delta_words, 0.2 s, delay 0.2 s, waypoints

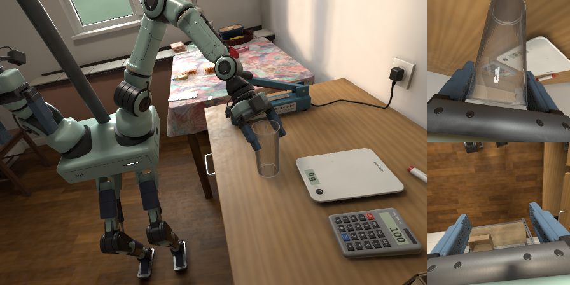R -442 207 434, 0 100 0, 99 0 11, 94. L 78 399 542, 35 74 -57, 85 0 52, 77. Camera 525, -11 57 81, 98 18 0

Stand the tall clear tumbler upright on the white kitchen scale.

L right 20 up 40 ccw 11 close 5
